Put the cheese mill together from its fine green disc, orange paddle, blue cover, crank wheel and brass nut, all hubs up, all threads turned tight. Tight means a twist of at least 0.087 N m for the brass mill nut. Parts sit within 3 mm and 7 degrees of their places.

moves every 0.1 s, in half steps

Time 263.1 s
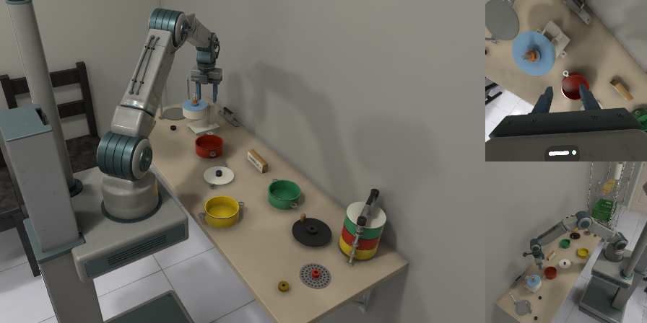C535 R473692620500600501598500481052e452597545

R566504405498480501500e526450449
R566504405499482498500e530456448
R566504405499482498500e534462446
R566504405498480501500e532468447
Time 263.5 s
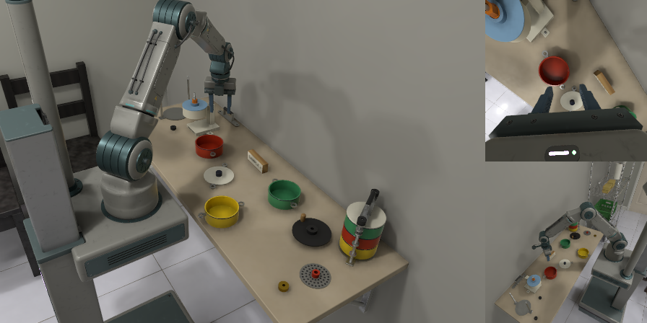C535 R487693600500600500600500495052e458587533

R566504405498480501500
R566504405500480500500
R564504406500480500500
R564504406498480501500
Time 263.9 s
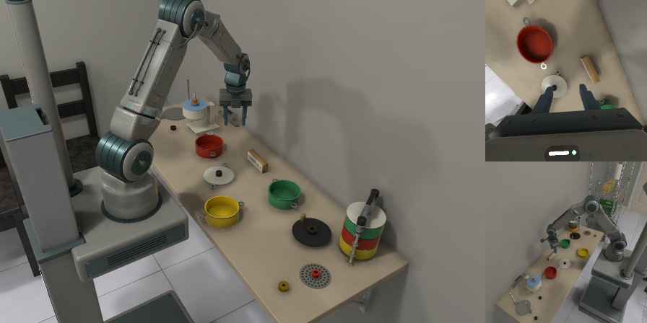C535 R501694579500600500599500510052e465581522

R566504405498480501500
R566504405500482500500
R566504405500482500500
R566504405500480500500
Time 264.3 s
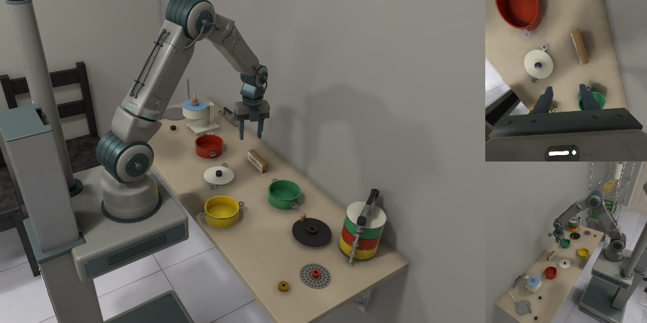C535 R513695562500600500597500523052e471578511

R566506405500480500500
R564506406499480498500
R564504406499480498500
R564504406498480501500
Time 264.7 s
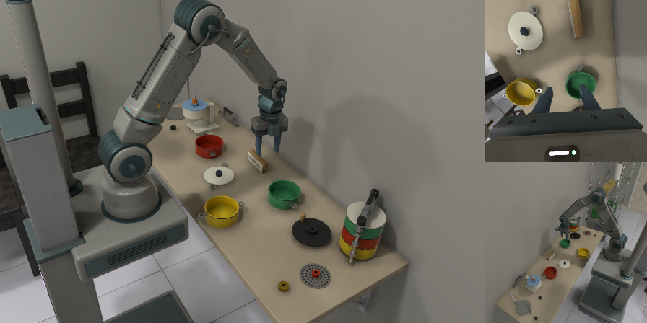C535 R529696539500600500592500539052e478577501

R566504405498480501500
R566504405500480500500
R566504405500480500500
R566504405500482500500
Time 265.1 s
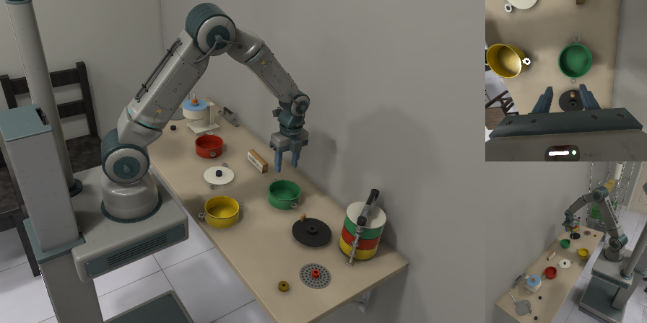C535 R543697519500600500585500552052e485578490

R566504405500482500500
R564506406500480500500
R563512407500480500500
R560528414499480498500
